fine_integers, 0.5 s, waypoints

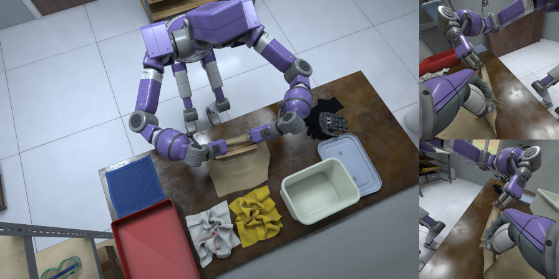R 520 -83 71, -29 1 -96, 5 100 0, 0, tips 16 42 123, 23 56 125, 6 54 124, -10 43 56. L 519 96 70, -29 -1 -96, -5 100 1, 0, tips 16 -38 123, 23 -53 124, 6 -53 124, -10 -43 56. Base. Camera 883 -234 1200, -33 11 -94, 33 94 0
52007,-8313,7062,-750,-28478,-86,0,1601,4185,12289,2292,5569,12462,585,5399,12405,-983,4271,5566,51912,9626,7040,778,-28427,26,0,1569,-3841,12264,2318,-5300,12443,565,-5306,12430,-1033,-4276,5565,0,0,0

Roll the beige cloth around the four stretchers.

55530,-8361,5904,-429,-26829,-81,13,1693,5090,11966,2195,5033,12250,570,5031,12242,-981,4244,5573,55506,9611,5898,435,-26814,-26,0,1671,-4656,12016,2218,-4866,12301,541,-4824,12196,-1031,-4279,5558,-15,1,0
